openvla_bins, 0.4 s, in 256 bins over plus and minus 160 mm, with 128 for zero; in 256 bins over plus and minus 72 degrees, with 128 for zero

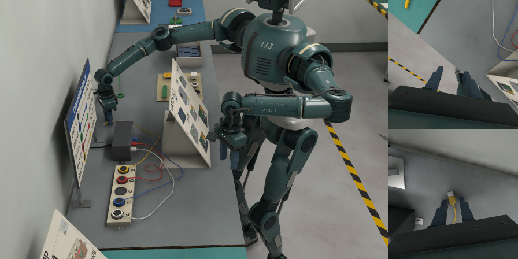R -371 -39 2006, 0 83 55, -48 -49 73, 28. L 109 100 1479, -1 84 55, -52 -47 71, 48. Base. Camera 1951, 0 -83 -56

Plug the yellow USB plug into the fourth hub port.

128 133 131 128 128 128 66 128 128 128 128 128 128 112 128 128 128
